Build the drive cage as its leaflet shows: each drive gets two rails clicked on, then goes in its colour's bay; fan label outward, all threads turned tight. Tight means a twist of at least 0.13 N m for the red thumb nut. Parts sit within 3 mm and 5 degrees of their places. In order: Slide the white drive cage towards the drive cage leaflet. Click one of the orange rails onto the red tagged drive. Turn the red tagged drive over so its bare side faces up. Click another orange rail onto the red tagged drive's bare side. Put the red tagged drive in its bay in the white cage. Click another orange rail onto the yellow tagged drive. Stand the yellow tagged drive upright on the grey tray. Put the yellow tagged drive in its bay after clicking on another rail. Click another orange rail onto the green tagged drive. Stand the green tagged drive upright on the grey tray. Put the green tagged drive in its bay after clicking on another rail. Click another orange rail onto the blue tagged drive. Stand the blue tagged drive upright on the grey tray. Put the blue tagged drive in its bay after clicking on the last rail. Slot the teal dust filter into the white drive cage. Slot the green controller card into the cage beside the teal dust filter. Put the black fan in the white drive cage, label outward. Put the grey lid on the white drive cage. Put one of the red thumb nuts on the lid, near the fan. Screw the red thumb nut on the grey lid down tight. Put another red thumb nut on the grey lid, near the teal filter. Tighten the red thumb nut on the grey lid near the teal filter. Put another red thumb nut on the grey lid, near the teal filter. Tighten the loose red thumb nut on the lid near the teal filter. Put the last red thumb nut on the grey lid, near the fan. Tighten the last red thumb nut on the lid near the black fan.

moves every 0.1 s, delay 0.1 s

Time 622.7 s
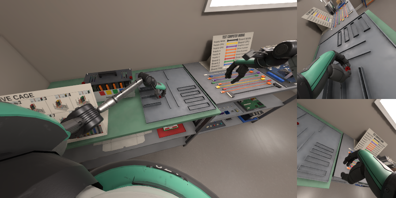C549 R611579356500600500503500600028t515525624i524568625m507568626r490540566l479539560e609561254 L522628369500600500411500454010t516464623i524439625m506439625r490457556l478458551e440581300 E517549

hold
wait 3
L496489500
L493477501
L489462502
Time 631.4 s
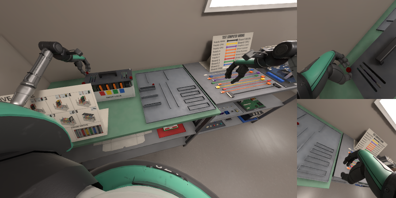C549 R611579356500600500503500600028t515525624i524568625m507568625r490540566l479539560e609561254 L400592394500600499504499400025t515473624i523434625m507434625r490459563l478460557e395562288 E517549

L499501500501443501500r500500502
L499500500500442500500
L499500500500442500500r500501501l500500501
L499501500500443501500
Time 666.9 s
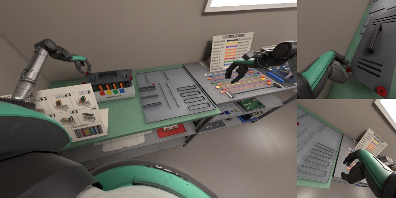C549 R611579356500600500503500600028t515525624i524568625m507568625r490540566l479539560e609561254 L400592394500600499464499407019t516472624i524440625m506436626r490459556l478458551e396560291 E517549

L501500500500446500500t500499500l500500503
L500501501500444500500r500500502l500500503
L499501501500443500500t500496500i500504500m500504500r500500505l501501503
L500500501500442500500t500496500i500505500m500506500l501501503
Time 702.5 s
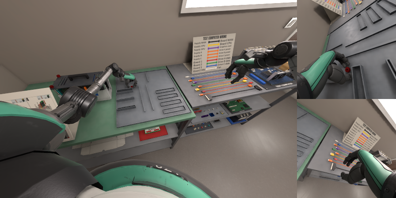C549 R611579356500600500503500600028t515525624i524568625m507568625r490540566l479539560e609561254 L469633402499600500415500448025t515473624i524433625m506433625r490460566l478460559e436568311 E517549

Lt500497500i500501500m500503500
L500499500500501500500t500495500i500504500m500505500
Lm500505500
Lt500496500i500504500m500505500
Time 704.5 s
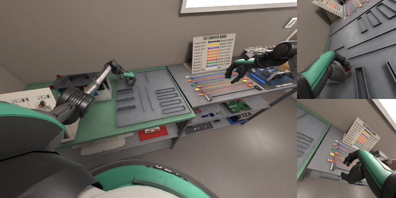C549 R611579356500600500503500600028t515525624i524568625m507568625r490540566l479539560e609561254 L469628402499600500414500448008t516466624i524448625m507440625r490460561l479460555e434568310 E517549

L500509500r500499497l501499498
L500508500
L500505500r500499498l500499498
hold
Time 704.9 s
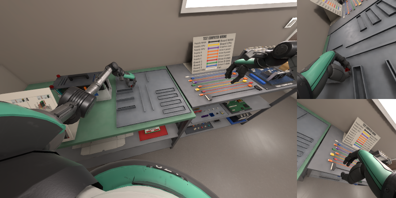C549 R611579356500600500503500600028t515525624i524568625m507568625r490540566l479539560e609561254 L469632402500600500414500449008t516466625i523448625m507440625r490459559l479459553e435568311 E517549

hold
Li500502500r500499499
hold
L500501500
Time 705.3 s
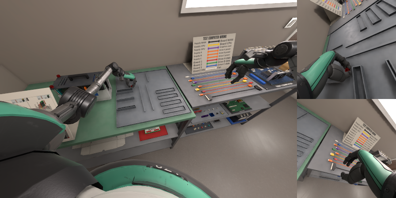C549 R611579356500600500503500600028t515525624i524568625m507568625r490540566l479539560e609561254 L469632402499600500414500449008t516466625i524448625m507440625r490459557l478459552e436568311 E517549

L500503500
L500503500
L500503500
L500499500t499491497m499507497r499499499
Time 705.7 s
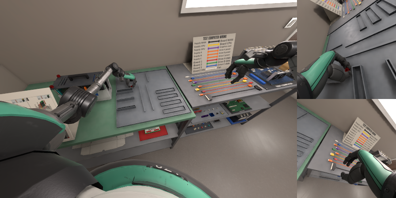C549 R611579356500600500503500600028t515525624i524568625m507568625r490540566l479539560e609561254 L469633402500600500414500449008t516466625i524448626m507440625r490458557l478459552e436568311 E517549

Ll500500499
hold
hold
hold
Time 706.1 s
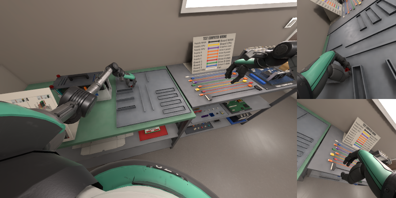C549 R611579356500600500503500600028t515525624i524568625m507568625r490540566l479539560e609561254 L469633402499600500414500448007t516466624i524448626m506440625r490457556l478459551e436568311 E517549

hold
hold
Lt499494498i500501499m500505498
Lt500498500i500501500m500502500
Lt500501500i500499500m500499500
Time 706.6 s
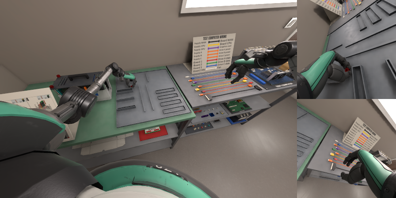C549 R611579356500600500503500600028t515525624i524568625m507568625r490540566l479539560e609561254 L469633402499600500414500449007t515466624i524448625m506440625r490457556l478459551e436568311 E517549

Lt500501500i500498500m500499500
Lt500501500i500497500m500498500
Lt500502500i500497500m500497500
Lt500505500i500493500m500494500r500501501l500501501
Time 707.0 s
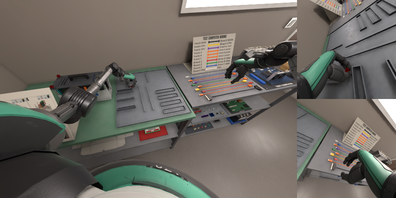C549 R611579356500600500503500600028t515525624i524568625m507568625r490540566l479539560e609561254 L469633402499600500414500449011t515468625i524446625m506438626r490457556l478459551e436568311 E517549

Lt500507500i500488500m500494500r501503503l501502503
Lt500504500m500497500r500502506l501502505
Lr500501504l501501503
Lt500499500m500501500r500500503l500500502
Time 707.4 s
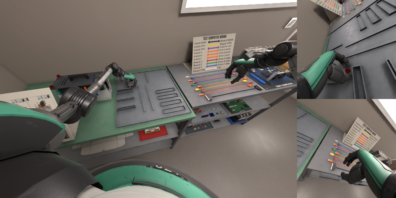C549 R611579356500600500503500600028t515525624i524568625m507568626r490540566l479539560e609561254 L469633402499600500414500449025t515474625i524436625m506432626r490460559l478461554e436568311 E517549

Lr500500502l500500502
Lr500500502
Lr500500502
L498501500r500500502l501500502
L497501501t500496500i500503500m500503500r500500503l501500503
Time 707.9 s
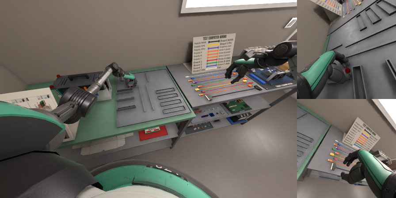C549 R611579356500600500503500600028t515525624i524568625m507568625r490540566l479539560e609561254 L469633402499600500414500449025t515473625i524434626m506433626r490460564l478461557e436568311 E517549

Lt500494500i500506500m500506500
L500500501t500494500l500500501
Lt500494500i499506500m500506500
Lt500494500i499506500m500506500
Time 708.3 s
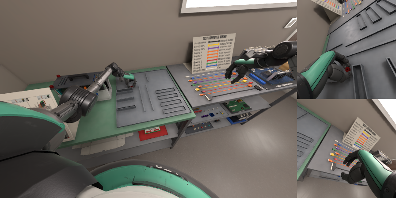C549 R611579356500600500503500600028t515525624i524568625m507568625r490540566l479539560e609561254 L469633402500600500414500449015t515468625i524439626m506438626r490460566l479461560e437567312 E517549

Lt499500500i500506500m500501500
Lt500496499i500502500m500502499
Lt500491497i500502498m500504497r500500499l500500499
Lt501486496i499503498m500506497r500500497l501500497
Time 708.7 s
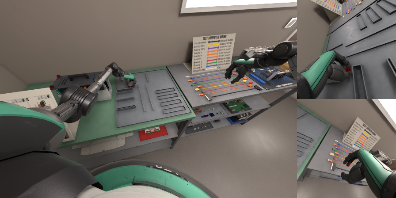C549 R611579356500600500503500600028t515525624i524568625m507568625r490540566l479539560e609561254 L469633402499600500414500449012t515468625i524443626m506440626r490460566l479461560e437567312 E517549

Lt501488497
L500499500t501490497r500500497
L500495500r500500497l501500497
L500490499
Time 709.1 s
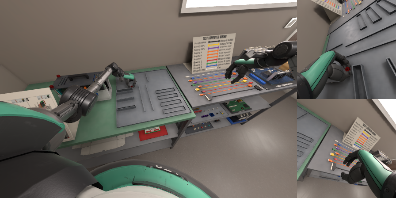C549 R611579356500600500503500600028t515525624i524568625m507568625r490540566l479539560e609561254 L469633402499600500414500449010t516466625i524442625m506440626r490460563l479461557e437567312 E517549

L500488499t501490497r500500497
L500489499i499505499r500500497l500500498
L500493500t501489497l500500498
Lm500507498r500499497
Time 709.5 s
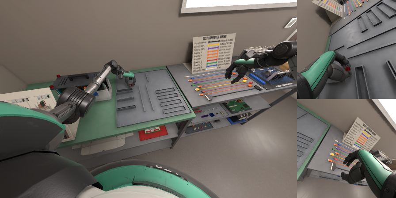C549 R611579356500600500503500600028t515525624i524568625m507568625r490540566l479539560e609561254 L469628402499600500414500449010t516466625i524442626m506440626r490460559l479461554e435568311 E517549

L500499500l500499498
hold
L499498500
L497489499r499499499l500499499
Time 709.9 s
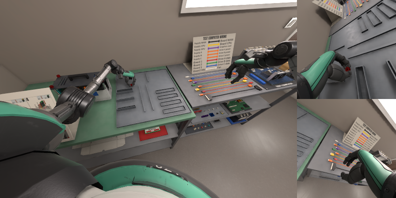C549 R611579356500600500503500600028t515525624i524568625m507568625r490540566l479539560e609561254 L469628402499600500414500449010t516466625i524443626m507440626r490459557l479460552e434568311 E517549

L495478499
L491464499
L487451498500500499500r500498499l500499500
L485446498t501488496i499505498m499507497
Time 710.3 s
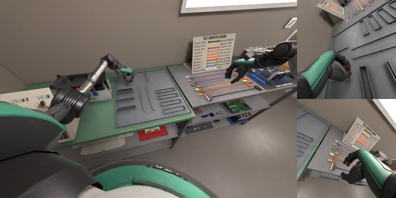C549 R611579356500600500503500600028t515525624i524568625m507568625r490540566l479539560e609561254 L466616402500600500414500448010t516466625i524443626m507440626r490459556l478459551e430568310 E517549

L484446497500498500500t501487496
L481447497500494500500
L477452497499488500500m500508497
L473466497499481499500i498506498
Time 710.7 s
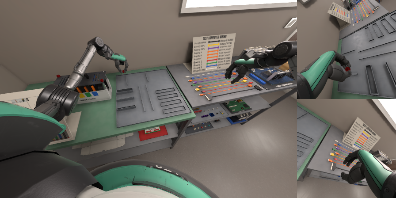C549 R611579356500600500503500600028t515525624i524568625m507568625r490540566l479539560e609561254 L459596401500600501417500445009t516465625i524443625m506440626r490457556l478458551e422564309 E517549

L471481496500476499500
L472492496500473500500
L474497497500472500500
L475500497500473500500
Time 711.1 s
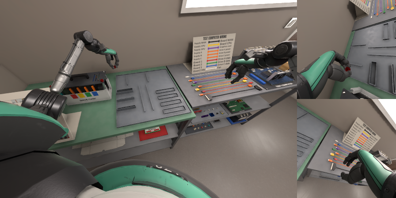C549 R611579356500600500503500600028t515525624i524568625m507568626r490540566l479539560e609561254 L445586400500600500445500417009t516465625i524443625m506440626r490457556l478458551e413564304 E517549

L475500497500473500500
L475500497500473500500
L474499497500473500500
L475500497500473500500
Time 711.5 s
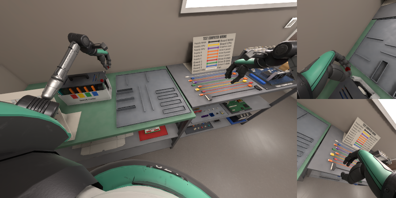C549 R611579356500600500503500600028t515525624i524568625m507568625r490540566l479539560e609561254 L434586399500600501483501401009t516465625i524443625m506440626r490457556l478458551e407566299 E517549

L476499497500474500500
L481500497500479500500
L487500499500486500500
L493500499500493500500
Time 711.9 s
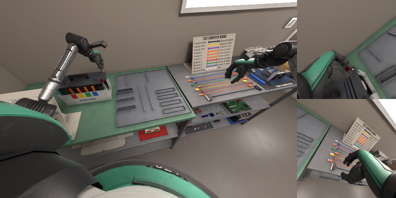C549 R611579356500600500503500600028t515525624i524568625m507568625r490540566l479539560e609561254 L424586398501600501518501402009t516465625i524443625m506440626r490457556l478458551e405566296 E517549

hold
L500499500500500501500
hold
hold
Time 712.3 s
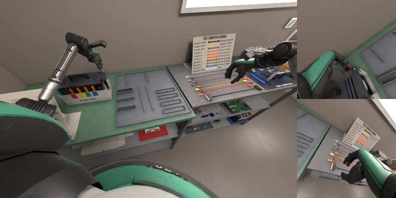C549 R611579356500600500503500600028t515525624i524568625m507568625r490540566l479539560e609561254 L423586398500600501522501402009t516465625i524443625m506440626r490457556l478458551e405566296 E517549

hold
L505504502
L509509505
L508511505
L504509503
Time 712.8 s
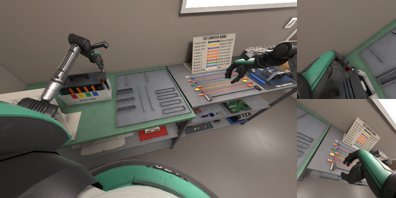C549 R611579356500600500503500600028t515525624i524568625m507568626r490540566l479539560e609561254 L425588399500600501521501402009t516465625i524443625m506440626r490457556l478458551e407567297 E517549

L502506501
hold
L500500499
hold
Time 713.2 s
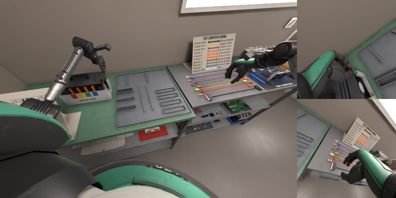C549 R611579356500600500503500600028t515525624i524568625m507568625r490540566l479539560e609561254 L426590400500600501521501402009t516465625i524443625m506440626r490457556l478458551e408568297 E517549

hold
L500500500
L500502500
L500504500
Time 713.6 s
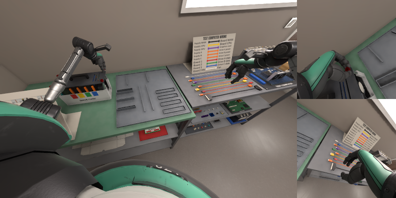C549 R611579356500600500503500600028t515525624i524568625m507568625r490540566l479539560e609561254 L426591399500600501521501402009t516465625i524443625m506440626r490457556l478458551e408568297 E517549

L500504500
L499506500
L499507500
L500499500
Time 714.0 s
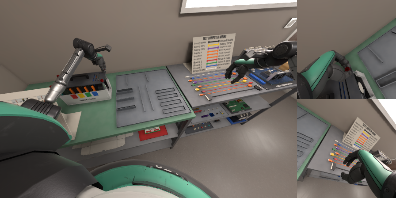C548 R611579356500600500503500600028t515525624i524568625m507568625r490540566l479539560e609561254 L426592400500600501521501402009t516465625i524443625m506440626r490457556l478458551e408568297 E517549

L499499500
hold
hold
hold
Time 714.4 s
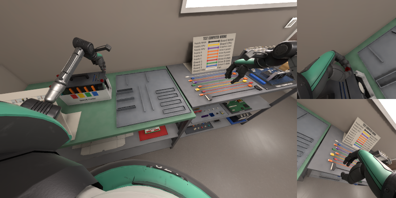C549 R611579356500600500503500600028t515525624i524568625m507568625r490540566l479539560e609561254 L426591399500600501521501402009t516465625i524443625m506440626r490457556l478458551e408568297 E517549

hold
hold
L500501500
L500502499
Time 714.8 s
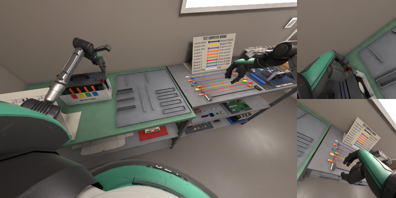C549 R611579356500600500503500600028t515525624i524568625m507568625r490540566l479539560e609561254 L426591400500600501521501402009t516465625i524443625m506440626r490457556l478458551e408568297 E517549

L501502499
L501501500
L501501500
L501502499t500488496i499505498m500509495
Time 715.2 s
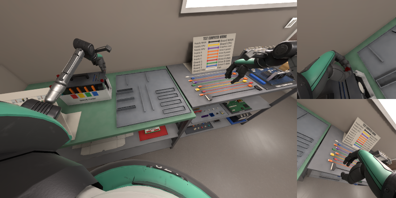C549 R611579356500600500503500600028t515525624i524568625m507568625r490540566l479539560e609561254 L426592399500600501522501402009t516465625i524443625m506440626r490457556l478458551e408569297 E517549

hold
L501503500
Lm499508496
hold
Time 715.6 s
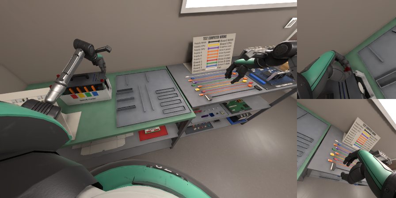C549 R611579356500600500503500600028t515525624i524568625m507568625r490540566l479539560e609561254 L426593400500600501522501402009t515466625i524443625m506440625r490457556l478458551e408569297 E517549

hold
hold
L500503500
L500504500
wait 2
L500502500
hold
L501502500
L500500499
L499500500
hold
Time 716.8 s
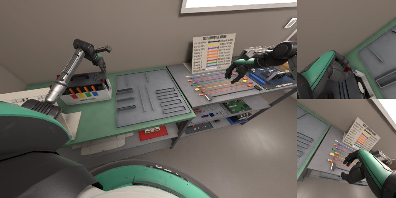C549 R611579356500600500503500600028t515525624i524568625m507568625r490540566l479539560e609561254 L426593400500600501522501402009t515466624i524443625m505440625r490457556l478458551e408569297 E517549

L499499501
hold
L499501501
hold
L499502501t502487496m500506498
L500503500
L500503500
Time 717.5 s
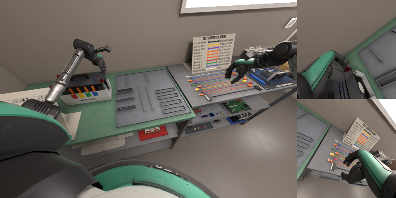C549 R611579356500600500503500600028t515525624i524568625m507568625r490540566l479539560e609561254 L426593400500600501521501402009t515466625i524443625m505441625r490457556l478458551e408569297 E517549

hold
L500504500
hold
L500502502
L501502501
L501502500
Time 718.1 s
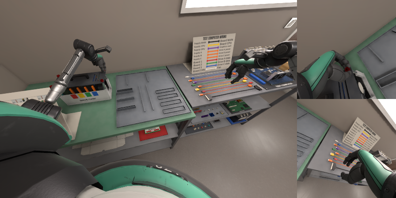C548 R611579356500600500503500600028t515525624i524568625m507568625r490540566l479539560e609561254 L426593400500600501521501402009t516466625i524443625m505441625r490457556l478458551e408569297 E517549

hold
L500503500
hold
L501502500
L502501500
hold
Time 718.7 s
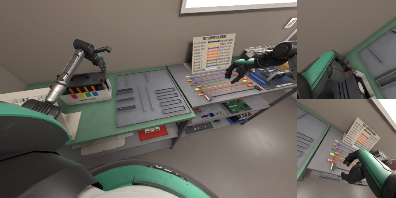C549 R611579356500600500503500600028t515525624i524568625m507568626r490540566l479539560e609561254 L426593400500600501522501402009t516466624i524443625m505441625r490457556l478458551e408569297 E517549

L503501500
L502500499
L501500499
L501501499
L501502499
Lt500488496m501507497
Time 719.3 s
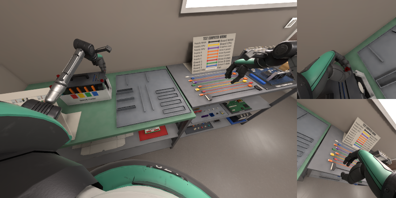C549 R611579356500600500503500600028t515525624i524568625m507568625r490540566l479539560e609561254 L426593399500600501522501402009t515465624i524443625m505440625r490457556l478458551e408569297 E517549

L501502499
hold
L501501499
hold
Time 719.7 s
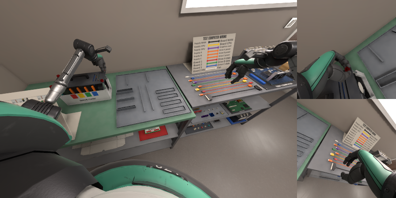C549 R611579356500600500503500600028t515525624i524568625m507568625r490540566l479539560e609561254 L426593399500600501522501402009t515465624i524443625m507439626r490457556l478458551e408569296 E517549

hold
L500502499
hold
L500503499t502488497m499508497
L500502499
L499501499
hold
L499502499
hold
L499503500
hold
L498502499
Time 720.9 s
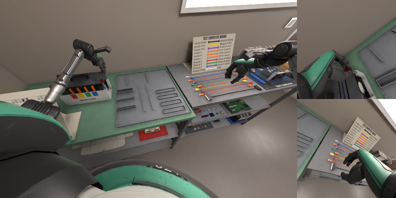C549 R611579356500600500503500600028t515525624i524568625m507568625r490540566l479539560e609561254 L426593400500600501521501402009t516465625i524442625m506440625r490457556l478458551e407569296 E517549

L497501500
L497501501
L497500502
L499500500
L499501499
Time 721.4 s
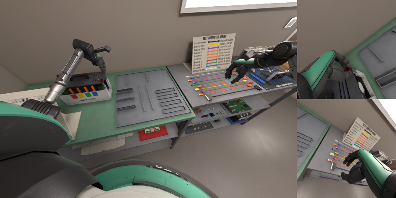C549 R611579356500600500503500600028t515525624i524568625m507568625r490540566l479539560e609561254 L425592400500600501521501402009t516466625i524443625m506441625r490457556l478458551e407569297 E517549

L499502499t500489497m500506498
L499502500t500488496i499506498
L499503500m500507497
L498502500
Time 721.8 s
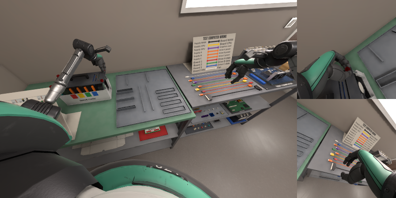C549 R611579356500600500503500600028t515525624i524568625m507568625r490540566l479539560e609561254 L426593400500600501521501402009t516465625i524443625m506440626r490457556l478458551e408569297 E517549

L498501502i498506498
L499501503
L499500503
L500499501
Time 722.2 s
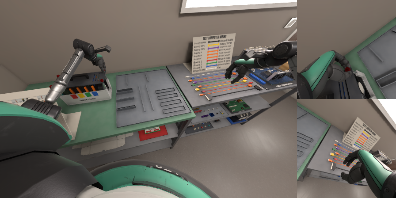C549 R611579356500600500503500600028t515525624i524568625m507568625r490540566l479539560e609561254 L426593400500600501521501402009t516467625i524444625m506441625r490457556l478458551e408569297 E517549

L500500500t500486496i499504499m500505498
L499501500t500488497i499503499m500504499
L499502500t500487496m500505498
Lt500486496i499504498
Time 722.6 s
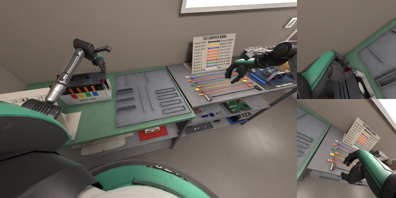C549 R611579356500600500503500600028t515525624i524568625m507568625r490540566l479539560e609561254 L426592400500600501521501402010t516467625i523444625m506441625r490457556l478458551e408569297 E517549

L500503501
hold
L501501502m500506498
L501501501
